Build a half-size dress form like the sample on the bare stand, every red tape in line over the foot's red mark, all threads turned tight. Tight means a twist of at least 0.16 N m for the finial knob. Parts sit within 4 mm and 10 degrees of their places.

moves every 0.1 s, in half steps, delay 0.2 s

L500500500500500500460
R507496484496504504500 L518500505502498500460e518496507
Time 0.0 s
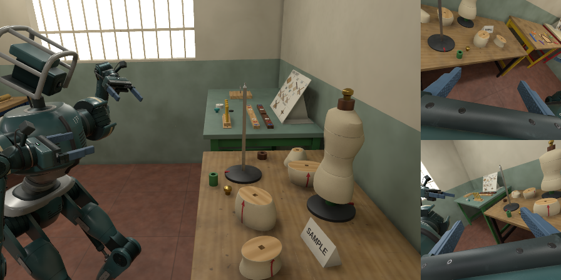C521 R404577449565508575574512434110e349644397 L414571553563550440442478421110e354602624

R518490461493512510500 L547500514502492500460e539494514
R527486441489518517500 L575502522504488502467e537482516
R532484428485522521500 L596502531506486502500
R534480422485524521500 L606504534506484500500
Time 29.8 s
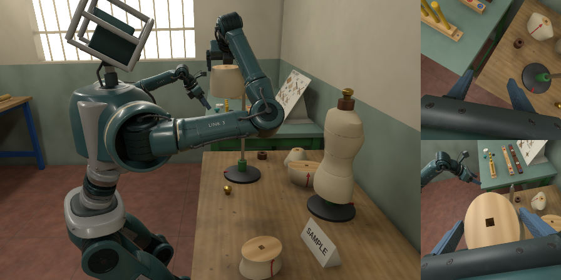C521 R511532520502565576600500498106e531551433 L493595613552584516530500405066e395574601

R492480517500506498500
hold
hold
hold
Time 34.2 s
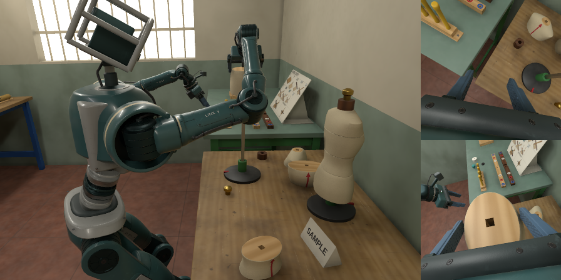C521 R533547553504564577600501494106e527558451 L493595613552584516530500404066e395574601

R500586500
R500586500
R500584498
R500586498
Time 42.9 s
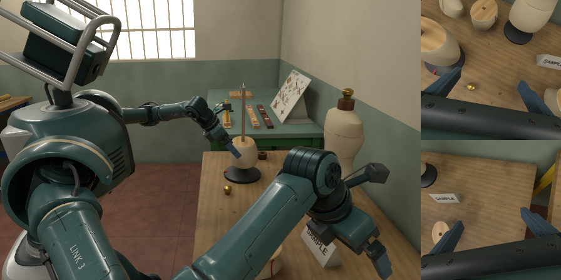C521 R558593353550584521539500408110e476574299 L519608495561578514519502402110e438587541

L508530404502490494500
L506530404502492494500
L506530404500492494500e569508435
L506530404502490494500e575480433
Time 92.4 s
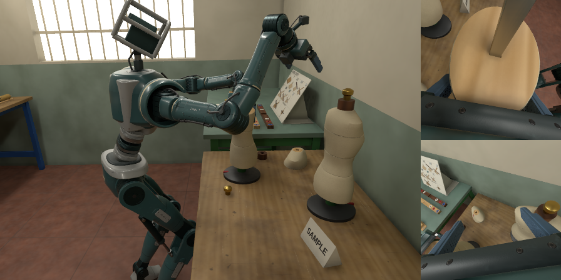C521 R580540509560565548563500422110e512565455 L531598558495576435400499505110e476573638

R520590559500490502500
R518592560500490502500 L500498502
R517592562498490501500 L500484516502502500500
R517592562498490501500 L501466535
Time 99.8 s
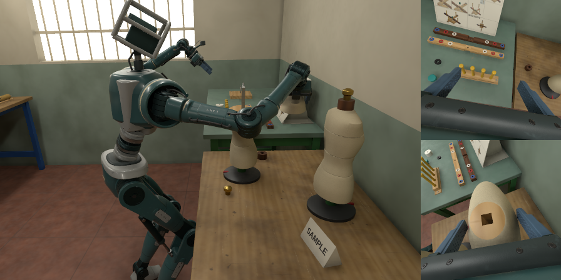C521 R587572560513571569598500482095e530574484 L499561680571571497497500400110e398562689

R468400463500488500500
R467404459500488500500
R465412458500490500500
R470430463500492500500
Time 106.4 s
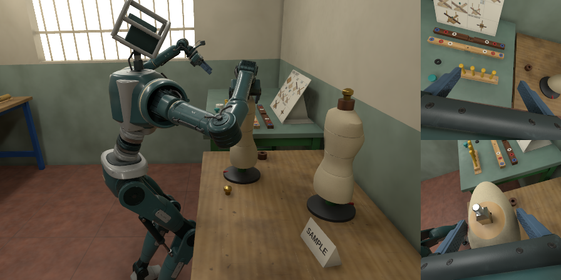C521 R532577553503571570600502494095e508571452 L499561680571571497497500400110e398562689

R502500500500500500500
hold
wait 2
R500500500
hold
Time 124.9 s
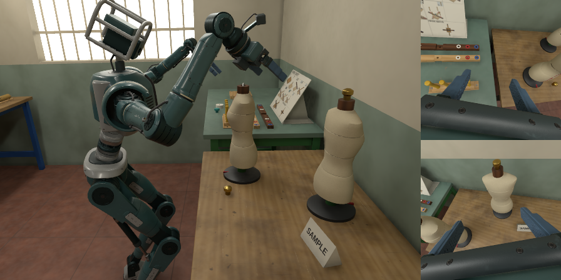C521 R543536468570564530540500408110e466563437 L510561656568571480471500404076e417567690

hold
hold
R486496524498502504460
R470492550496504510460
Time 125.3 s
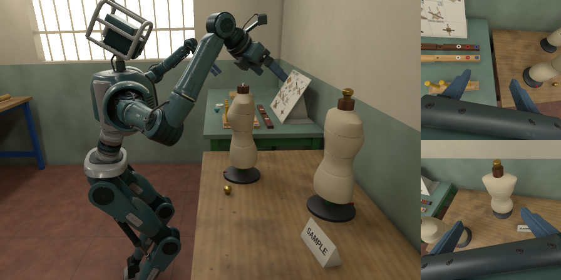C521 R543536467570564530540500408110e466563437 L510560656568571480471500404076e417567690

R458498574494504518460
R453512584492506522461e530474524
R454538580490508524500e510476510
R456564570492508524500e496482500
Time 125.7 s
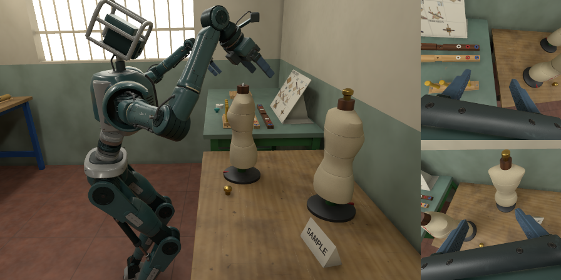C521 R535536482563573525536501407081e472559441 L510560656568571480471500404076e417566690

R466586554494506524500e488498492
R474600538494506522500
R480606526494506522500
R484608522496506520500
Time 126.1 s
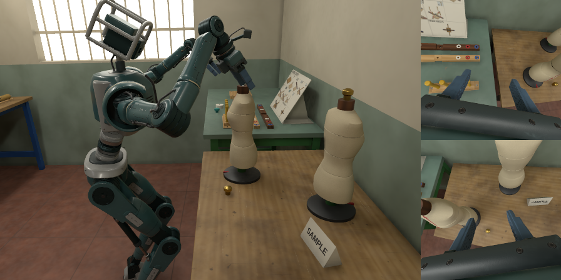C521 R527554494551585517530501405060e470559440 L510560656568571479471500404076e417567690

R486608520496506520500
R486608520496504518500
R486608520496504518500
R484608520496506518500
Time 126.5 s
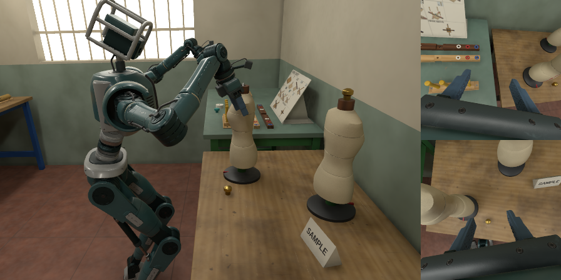C521 R524578499538592512526502403060e468564438 L510560656568571479471500404076e417567690

R484608520494506518500
R484608520494504520500
R484608520496504520500
R486606520496506518500
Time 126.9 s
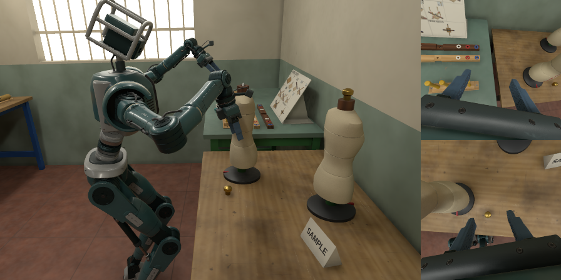C521 R520602503525597507522501402060e469570439 L510560656568571479471500404076e417567690

R484606520494506518500
R484606520494506518500
R486604520496506516500
R486598518496504516500
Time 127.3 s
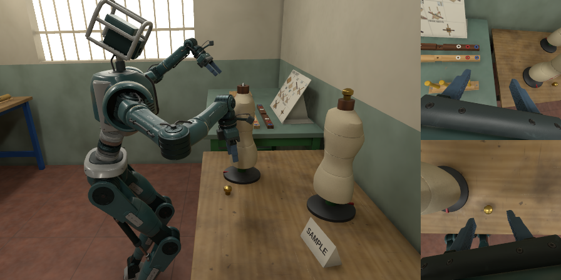C521 R516628509509600502517501401060e473577442 L510560656568571480471500404076e417567690

R486578514496504514500
R490556510498502510500
R496528506
hold
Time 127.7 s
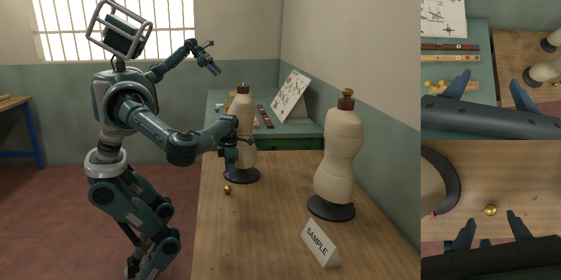C521 R514643511500600500514500401060e477584447 L510560656568571480471500404076e417567690

R500500500
hold
R498504500
R494524498
R492546496
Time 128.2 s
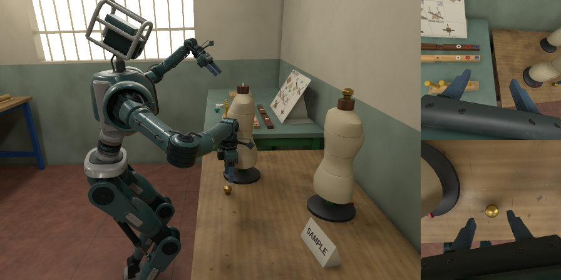C521 R514644512500600500514500401060e477584447 L510560656568571479471500404076e417567690

R492552496
R494550498
R498546500
R500538500e504508508
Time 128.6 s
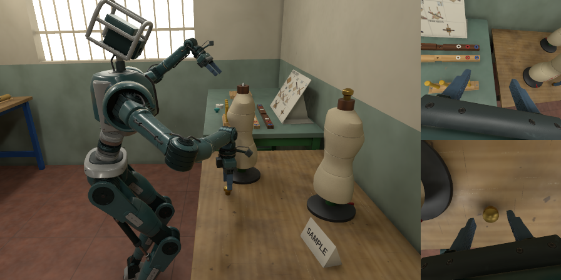C521 R512655511500600500514500401060e475588447 L510560656568571479471500404076e417567690

R500522500
R500506500
hold
R500500500498500500460
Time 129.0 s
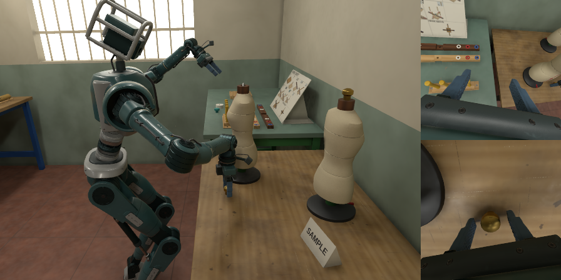C521 R512660511500600500514500401060e476589448 L510560656568571479471500404076e417567690

R500500500498500500460
R500500500500500500460
R500500500500502500460
R500500500500500500461
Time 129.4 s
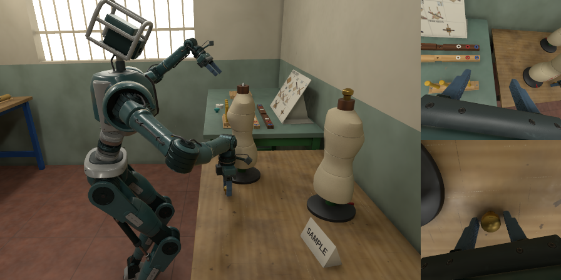C521 R512660511500600500514500401039e476589448 L510560656568571479471500404076e417567690

hold
hold
hold
R500470500
R500438500
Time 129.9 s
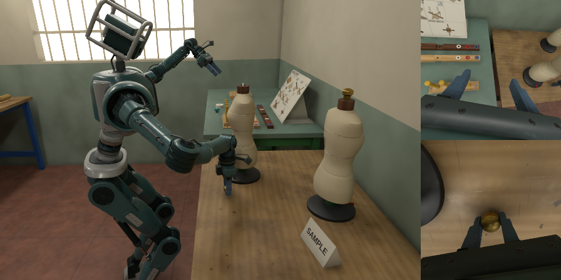C521 R512660511500600500514500401032e476589448 L510560656568571479471500404076e417567690

R500412500500494500500
R500398502500490500500
R500390502500486500500
R498390502500482502500
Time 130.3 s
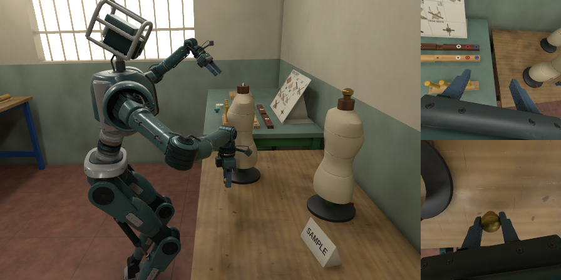C521 R512645511500600500517500402032e476583446 L510560656568571479471500404076e417567690

R500388500500480502500
R500388500500478502500
R500390500500478500500
R500390502500480500500e518458512
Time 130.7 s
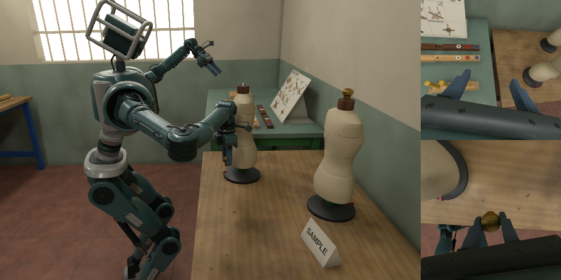C521 R512621511500600500531500405032e478576446 L510560656568571479471500404076e417567690

R498390502500480502500e518442512
R500390500500480500500e510432512
R500390500500480500500e506424510
R498390500500480500500e504422514
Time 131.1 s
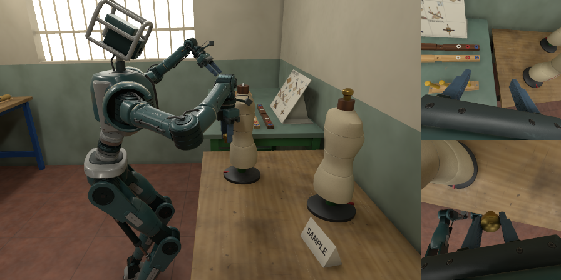C521 R512594511500600500547500412032e481564448 L510560656568571480471500404076e417567690

R500390502500480500500e502424518
R502390504500480500500e498420522
R510392514500480500500e496412532
R522396526500480498500e496404546
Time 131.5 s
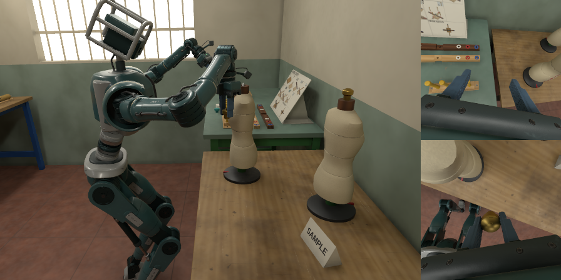C521 R512573511500600500559500419032e481547452 L510560656568571480471500404076e417567690

R534408542498480498500e502410562
R544420556500480498500e508420578
R554442568500480500500e509430590
R562462576500478498500e509438598
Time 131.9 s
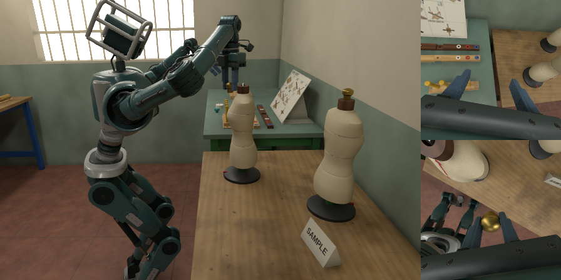C521 R518552518500600500571500429032e482528465 L510560656568571480471500404076e417567690

R564484580500480498500e509452602
R564498578500482498500e515474604
R552506564500484498500e519496586
R538508546500488498500e514506562
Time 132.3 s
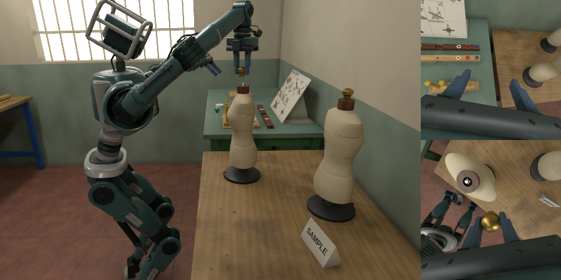C521 R531545535499600500581501441032e484517488 L510560656568571480471500404076e417567690

R520506522
R506504506
hold
R500500500
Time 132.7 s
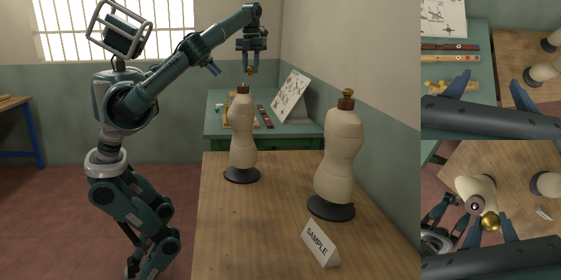C521 R538546543500600499585500447032e487518497 L510561656568571480471500404076e417567690

R498500504
R488506516
R476512526
R472516530
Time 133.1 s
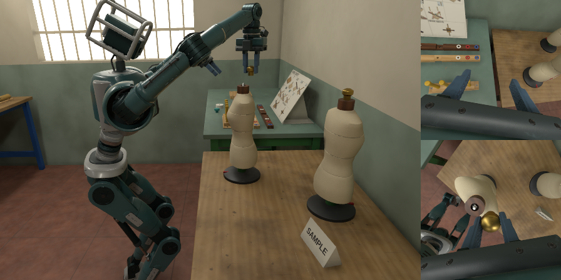C521 R538546544500600500585500447032e487518497 L510560656568571480471500404076e417567690

R476520528
R486522518
R492520508
R496512502
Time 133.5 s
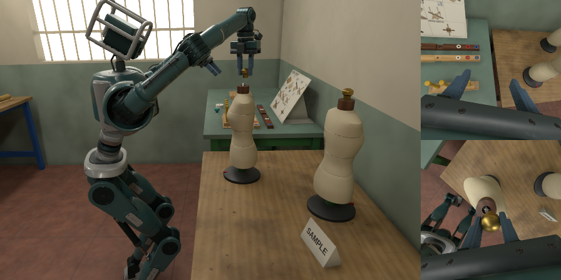C521 R532551550500600499585500447032e487518496 L510560656568571479471500404076e417567690

hold
hold
hold
R500502500
R500506500
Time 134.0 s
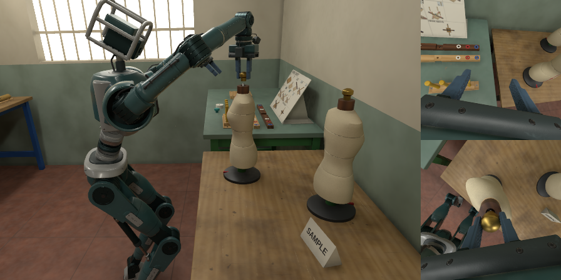C521 R532553550500600500585500447032e487519495 L510560656568571479471500404076e417567690

R502508500
R502508500
R500508500
R500508500
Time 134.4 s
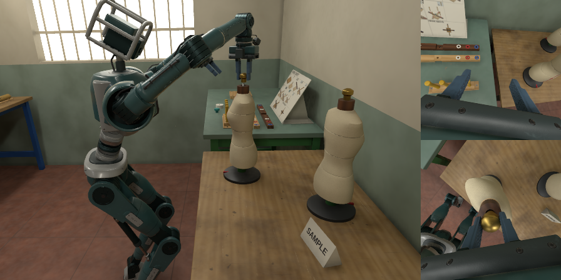C521 R532554550500600500585500447032e487519494 L510560656568571479471500404076e417567690

R500510500
R500500500500500500500
hold
hold
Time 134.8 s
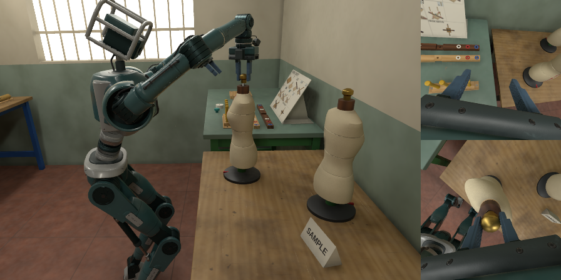C521 R532555551500600500585500447032e487519494 L510560656568571480471500404076e417567690

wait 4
R500500498
R502502496
hold
R502504500
